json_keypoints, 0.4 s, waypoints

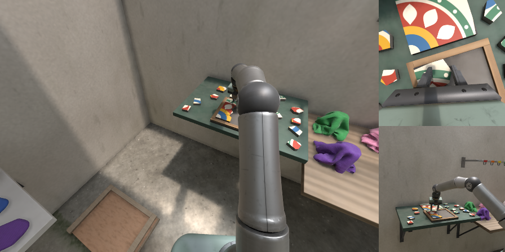R 756 -91 44, 31 -24 -92, -62 -79 0, 48. Camera 14 154 560, 72 4 -70, 5 -100 0
{"arm": {"points": [719.1, -61.5, 154.5, 777.2, -63.7, 44.1, 734.9, -117.3, 44.1]}}

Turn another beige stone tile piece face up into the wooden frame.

{"arm": {"points": [719.2, -61.3, 153.7, 781.9, -57.6, 43.3, 730.4, -122.9, 43.2]}}
